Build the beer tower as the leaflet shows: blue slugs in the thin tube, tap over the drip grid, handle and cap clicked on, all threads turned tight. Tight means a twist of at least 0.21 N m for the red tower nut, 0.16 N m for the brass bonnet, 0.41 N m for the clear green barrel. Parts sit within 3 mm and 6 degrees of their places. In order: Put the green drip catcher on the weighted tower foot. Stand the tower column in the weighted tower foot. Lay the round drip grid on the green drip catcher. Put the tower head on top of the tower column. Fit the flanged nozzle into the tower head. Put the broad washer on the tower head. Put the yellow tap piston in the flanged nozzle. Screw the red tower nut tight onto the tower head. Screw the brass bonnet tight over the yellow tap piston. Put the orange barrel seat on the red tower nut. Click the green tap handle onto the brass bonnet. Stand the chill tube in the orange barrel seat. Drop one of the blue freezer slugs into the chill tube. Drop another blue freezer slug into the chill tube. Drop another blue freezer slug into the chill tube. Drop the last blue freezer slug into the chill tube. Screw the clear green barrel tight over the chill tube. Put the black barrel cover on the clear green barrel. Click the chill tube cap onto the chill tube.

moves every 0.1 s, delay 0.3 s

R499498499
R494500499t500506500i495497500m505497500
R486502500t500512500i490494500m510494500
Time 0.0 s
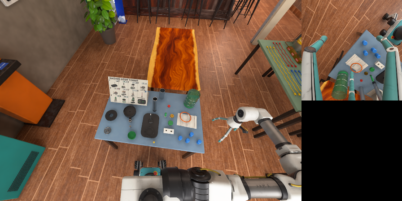C558 R639736330500600500400500498175t500404700i583548700m417548700e644641243

R471506500500499500500t500512500i490494500m510494500
R457509501t500511500i491495500m509495500
R445512502500498500500t500511500i490495500m510495500
R438514503t500511500i490495500m510495500
R434515503501498500500t500511500i491495500m509495500
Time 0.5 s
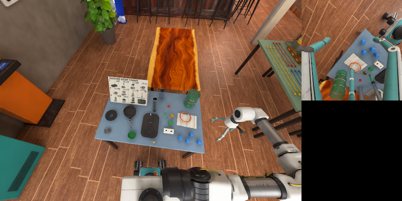C558 R634737330500600500400500498155t500416700i573542700m427542700e644642244

R433516502500497500500t500505501i494496501m506496501
R432516502500497500500t500521500i474485500m526485500
R432516503500497500500t500501500i498499500m502499500
R432515503500497500500t500514499i484491499m516491499
R433515503500497500500t500490499i512507499m488507499
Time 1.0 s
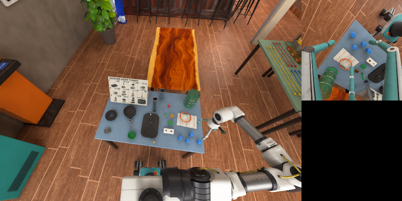C558 R607744332500600500400500494124t500432700i559534700m441534700e645653252

R433515502500497500500
R433516502500497500500e479544540
R432516502500496500500e474544541
R432516503500496500500e469542542
R432516502500496500500i501500500m499500500
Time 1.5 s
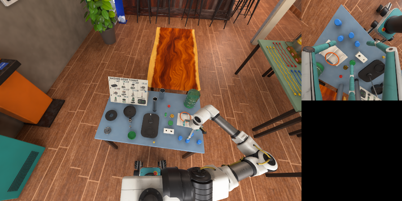C558 R577752333500600500401500490117t500434699i556532700m444532700e640677268

R433516502500497500500
R433515502501497500500
R433516502501497500500
R433515502501496500500
R433515502500496501500
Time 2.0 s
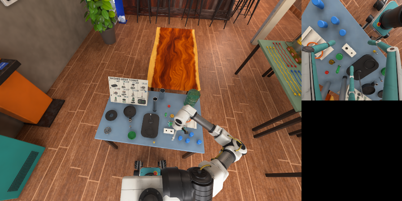C558 R548759334500600499401500484121t500433699i558533700m442533700e625697288

R433516502500496501500
R433516502500497500500
R433516502501497500500
R433515502501497500500
R434516502501497501500
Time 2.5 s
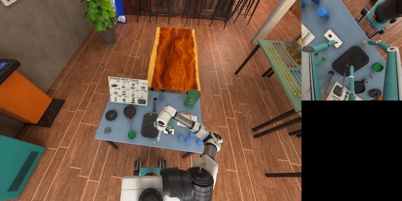C558 R522766335500600500402500479121t500433699i558533700m442533700e603711304

R434516502500497501500
R434516502500497501500
R433515502501497500500
R437515502
R443514502501498500500
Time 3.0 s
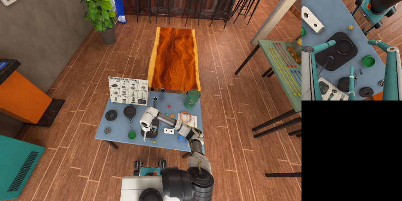C558 R494774336500600500403500475121t500433699i558533700m442533700e577718313

R452514501
R460513501
R468514500501499501500
R474515500
R480516500
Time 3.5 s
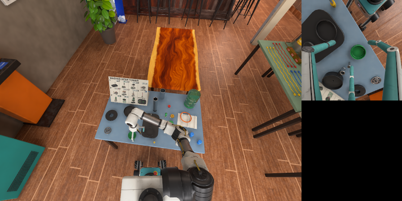C558 R468781338501600500404501472121t500433699i558533700m442533700e553720316

R485516500
R491518500
R495519499
R498515499
hold
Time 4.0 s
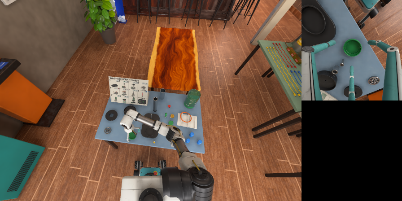C558 R457788338501600500404501471121t500433699i558533700m442533700e543721315

hold
hold
hold
hold
hold
hold
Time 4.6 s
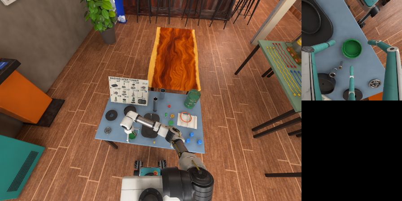C558 R456793338500600500404500471121t500433699i558533700m442533700e542722314

hold
hold
hold
R499499499
R498499498
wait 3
R500507499t500504500i497499500m503499500
R500514499t500510500i492496500m507496500
R500517499t500513500i490494500m510494500
R499515499t500513500i490494500m510494500
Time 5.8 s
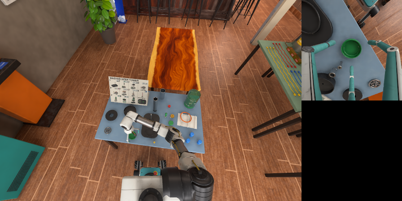C558 R455793338500600500404500471121t500433699i558533700m442533700e542722314

R499509499t500512500i490494500m510494500
Rt500512500i490494500m510494500
Rt500512500i490494500m510494500
Rt500505500i491495500m509495500
Rt500501500i498499500m502499500
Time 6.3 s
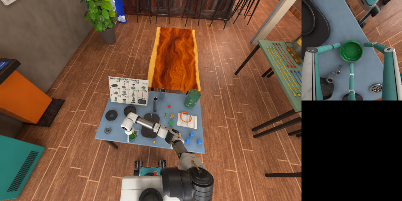C558 R456800338500600500404500471087t500452699i544525700m456525700e541724312

Rt500508499i489494498m511494498
Rt500517497i480488496m520489496
Rt500521496i474485494m526485494
hold
hold
Ri474484494
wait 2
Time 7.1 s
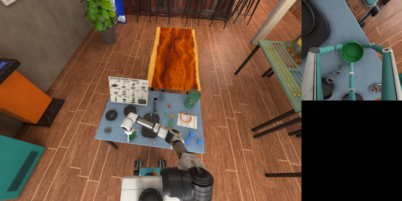C558 R456800338500600500404500471073t500459699i538522700m462522699e541724312

R499492499
R499485499
R501479500
R504479500
R507480501
R510483501
R514485502
R519487503
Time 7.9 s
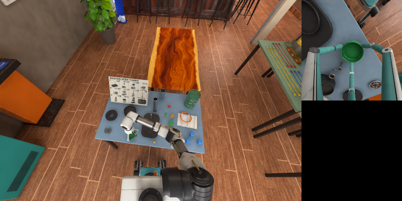C558 R456794338500600501404500471073t500459699i538522699m462522699e543722314

R523489503
R527490504
R532492505
R538494506
R545495508
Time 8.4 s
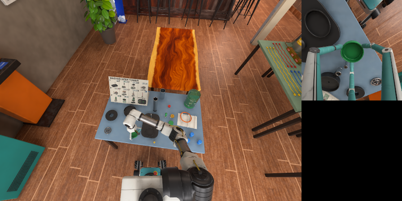C558 R462788339500600501404500471073t500459699i538522699m462522699e549721315

R550496508499499499500
R547497508
R541498507
R533500505500500500500
R528503504
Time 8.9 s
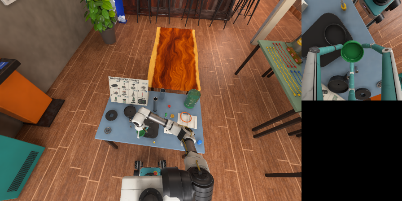C558 R481785343500600500404500471073t500459699i538522699m462522699e566720315

R522507503
R516510502
R509513501
R504514500
R501510499
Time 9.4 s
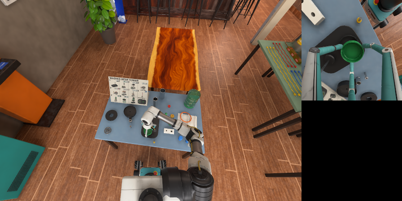C558 R495786345500600500405500470073t500459699i538522699m462522699e578719312

hold
hold
hold
Ri474485494m526486494
hold
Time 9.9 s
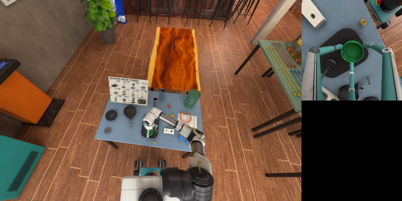C558 R498791346500600500405500470073t500459699i538522699m462522699e580720310

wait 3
R500499500
R500501501
R501502502
R500503501
R500504500
R499505499
R499505499
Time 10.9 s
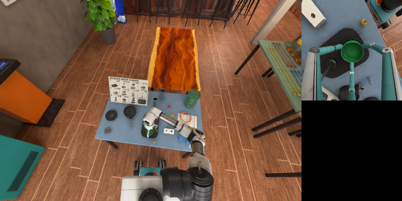C558 R498792346500600500405500470073t500459699i538523699m462523699e580720310

R499504499
R499504499
R499504499
R499504499
hold
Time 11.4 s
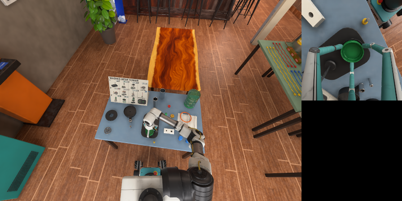C558 R499794346500600500405500470073t500459699i538523699m462523699e580720310

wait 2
Rt500509499i487492498m513493498
R500499499t500501500i500500501m500500501
R500498499t500499500i501501500m499500500
R499497499t500498500i501501500m499501500
R499494499t500498500i501500500m499501500
R499491500t500497500i502501500m498501500
R499485500t500491500i507503500m493503500
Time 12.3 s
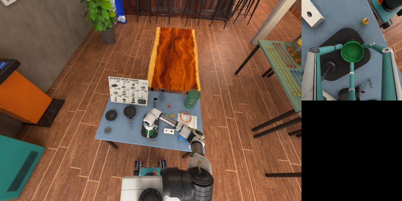C558 R499796346500600500405500470077t500458699i540524700m460524700e580721309

R500478500t500486501i511506500m489506500
R500464500t500483501i514508500m486508500
R501453501t500487500
R502444503
R504442504
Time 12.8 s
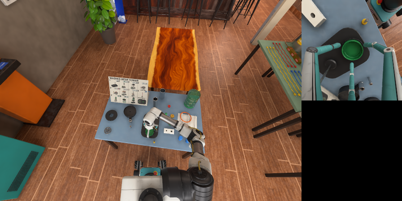C558 R499791346500600500405500470094t500448699i547527700m454527700e580719311

R505447505e508471520
R506453506e511463522
R508460508e513461521
R510464511e513467515
R515466515e516465512
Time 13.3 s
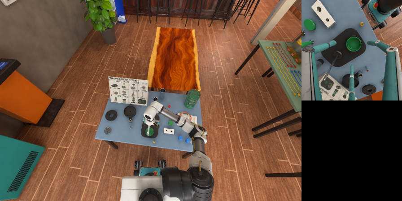C558 R500769348500600500405500470117t500435699i556533700m444533700e582711317

R521464520e518465510
R526460527e521459509
R531458531e523458506
R533456534
R534456535e519462502
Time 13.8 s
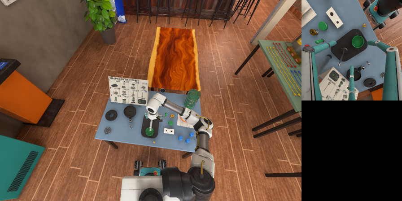C558 R505754353500600500405500470117t500435699i556533700m444533700e588695324

R534456536e517460502
R534455536
R534455535
R534455535e508464501
R534456535e506463501
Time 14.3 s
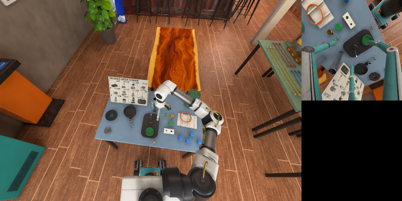C558 R520734369500600500405500470117t500435699i556533700m444533700e596677326

R534456535e505464500
R534456535e501465501
R534456534e499466501
R531459531
R526465527
